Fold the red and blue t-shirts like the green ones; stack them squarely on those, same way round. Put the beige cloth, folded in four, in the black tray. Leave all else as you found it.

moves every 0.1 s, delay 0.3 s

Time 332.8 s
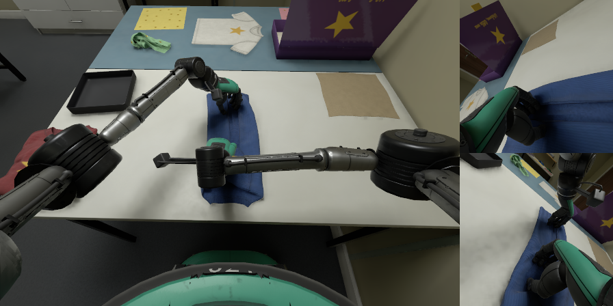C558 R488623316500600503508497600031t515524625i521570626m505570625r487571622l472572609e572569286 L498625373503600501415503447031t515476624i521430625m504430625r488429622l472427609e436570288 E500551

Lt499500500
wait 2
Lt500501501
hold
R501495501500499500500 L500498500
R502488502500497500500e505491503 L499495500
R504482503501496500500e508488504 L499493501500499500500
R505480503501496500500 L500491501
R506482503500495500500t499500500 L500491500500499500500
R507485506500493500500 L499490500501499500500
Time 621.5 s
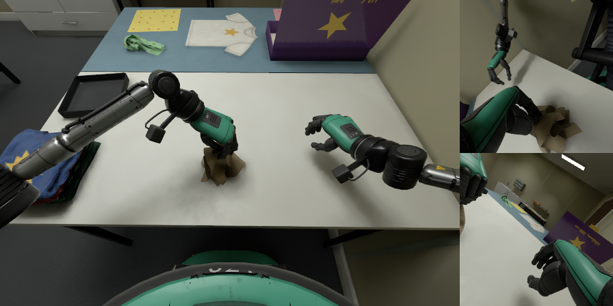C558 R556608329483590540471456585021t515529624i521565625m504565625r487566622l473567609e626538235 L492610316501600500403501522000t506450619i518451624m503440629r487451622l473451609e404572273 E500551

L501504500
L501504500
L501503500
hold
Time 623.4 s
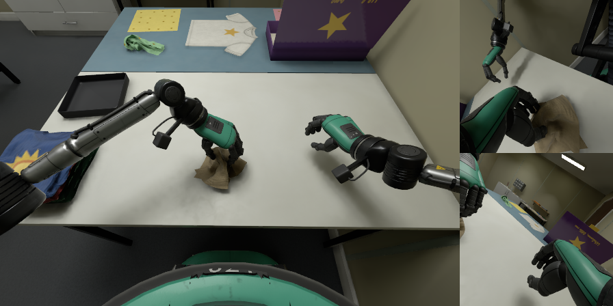C558 R556608329483590540471456585021t515529624i521565625m504565625r487566622l473567609e626538235 L493615316501600500403501523033t515478624i521430625m504429625r488431621l473428609e406574272 E500551

L496481500500496498500
L495476501499495498500
L494476501499494497500
L492482502499492497500
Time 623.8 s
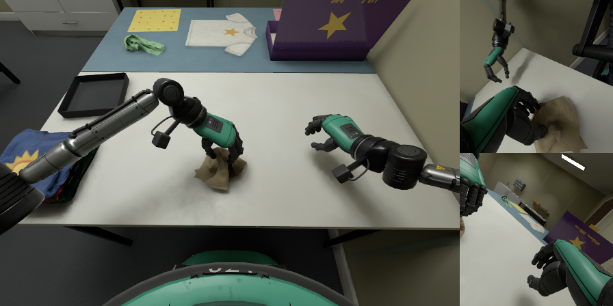C558 R556608329483590540471456585021t515529624i521565625m504565625r487566622l473567609e626538235 L492612316502600500402502520032t515476624i521430625m504429625r488430622l473428609e404573272 E500551

L491489502499490497500
L489494503498489498500
L487495504498488498500
L484497505498487498500
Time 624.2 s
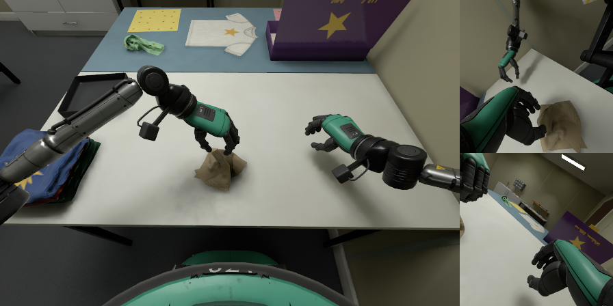C558 R556608329483590540471456585021t515529624i521565625m504565625r487566622l473567609e626538235 L490605317506600499401506511032t515476624i521430625m504429625r488430622l473428609e401571271 E500551

L483497506498486497500
L481498507498485497500
L480498507498485497500
L480499508498484498500
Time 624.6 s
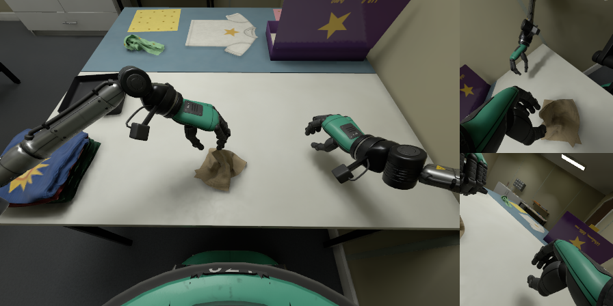C558 R556608329483590540471456585021t515529624i521565625m504565625r487566622l473567609e626538235 L485603319509600498401509494032t515476624i521430625m504429625r488430622l473428609e396570266 E500551

L481498508498484498500
L482499508498484497500
L482499508498485497500
L484500509497485498500
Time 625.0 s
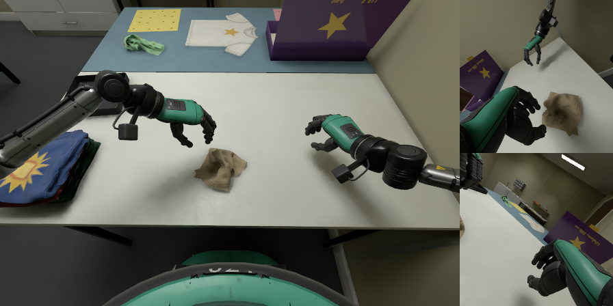C558 R556608329483590540471456585021t515529624i521565625m504565625r487566622l473567609e626538235 L477603322513599498405512472032t515476624i521430625m504429625r488430622l473428609e390568260 E500551

L486501509497485499500
L487503508497485499500
L488503508497485499500
L488504508496486499500
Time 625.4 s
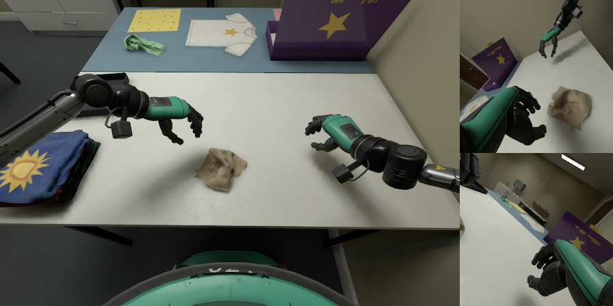C558 R556608329483590540471456585021t515529624i521565625m504565625r487566622l473567609e626538235 L470603326517598497415514449032t515476624i521430625m504429625r488430622l473428609e385565254 E500551

L489505508496487499500e496495497
L490505507497488499500
L492505507498489499500
L493505506498490499500
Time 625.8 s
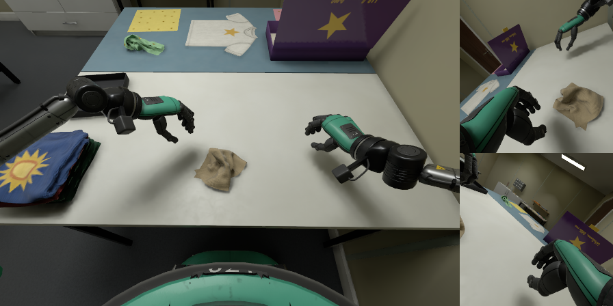C558 R556608329483590540471456585021t515529624i521565625m504565625r487566622l473567609e626538235 L465604329520598496427512433032t515476624i521430625m504429625r488430622l473428609e383564252 E500551

L493504506498490499500
L494504505498491500500
L495504504498493500500
L498503503499496500500
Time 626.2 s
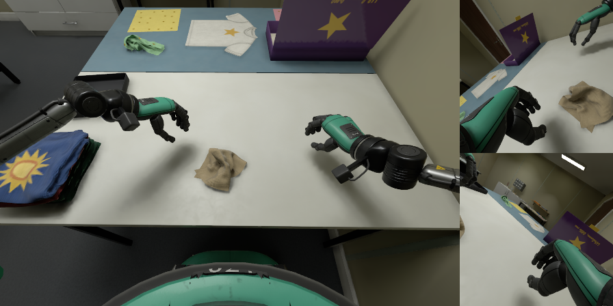C558 R556608329483590540471456585021t515529624i521565625m504565625r487566622l473567609e626538235 L462606332522597496438510422032t515476624i521430625m504429625r488430622l473428609e382563251 E500551

hold
hold
hold
R495500498499500500500t500495500i500505500m500505500r500505500l500505500 L501499499500502501500
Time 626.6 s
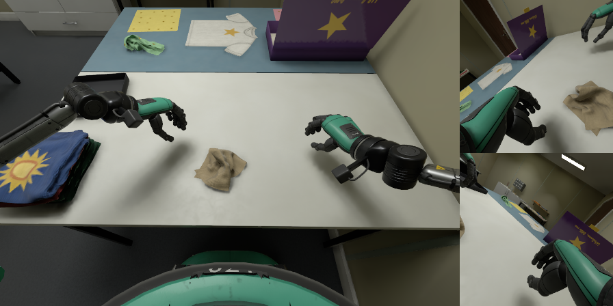C558 R556608329483590540471456585021t515529624i521565625m504565625r487566622l473567609e626538235 L461608333522597496444509418032t515476624i521430625m504429625r488430622l473428609e382564250 E500551

R491500496497500499500 L503500499500503502500
R487500494496500498500 L505500500500504502500
R485499493495500498500 L505500500500505502500
R483499493495500498500 L505500500500506503500
R481500493495500498500 L506501499500507504500
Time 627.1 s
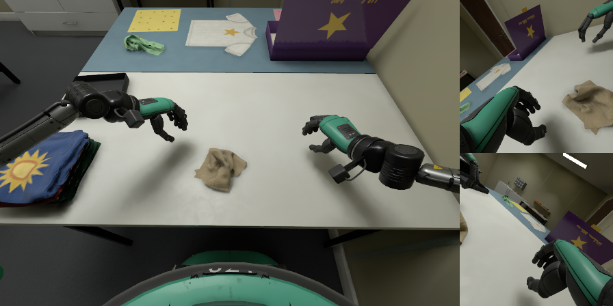C558 R553609327484591537470460587030t515524624i521570625m504569625r487570622l472572609e626539236 L462608333520598495441508420032t515476624i521430625m504429625r488430622l473428609e383564252 E500551

R481501492494500497500 L508501499500507504500
R479500492493500497500 L508502499500507504500
R478500492493499497500e494509517 L509502499501508504500
R477501492493499497500 L509503499501508504500
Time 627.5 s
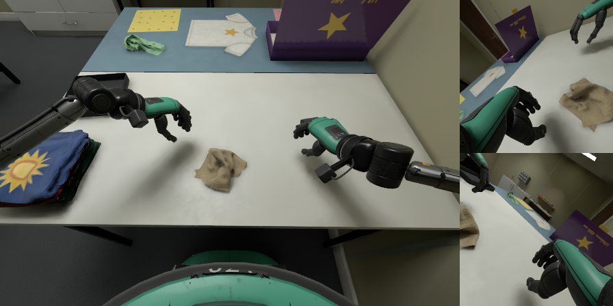C558 R547609325486594531470466589031t515524624i521570625m504570625r487571622l472572609e625542239 L464608333516599493434505425032t515476624i521430625m504429625r488430622l473428609e385565254 E500551

R477501493493500497500 L509504498500508504500
R476502492492500497500 L510504498500508504500
R476502493492500497500 L510504498500509504500
R476502493492500497500 L510504498501509504500
